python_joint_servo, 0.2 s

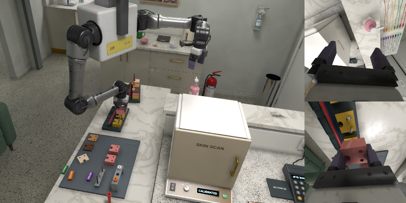R joints 0 17 -84 110 2 -93 145, 81 12 147, 0 0 -100, 87 49 0, 54. L joints 87 47 -81 112 91 -97 65, 485 209 560, 0 0 -100, 0 100 0, 94. Torso joints 663. Base. Camera 1034 -961 1134, -48 68 -56, 78 62 7
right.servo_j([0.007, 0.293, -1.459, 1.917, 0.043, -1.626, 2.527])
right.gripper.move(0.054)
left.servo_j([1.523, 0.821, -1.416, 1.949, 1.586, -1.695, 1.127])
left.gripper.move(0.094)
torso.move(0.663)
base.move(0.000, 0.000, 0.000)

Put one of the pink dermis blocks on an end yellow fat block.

right.servo_j([-0.038, 0.183, -1.505, 1.849, -0.020, -1.662, 2.565])
right.gripper.move(0.045)
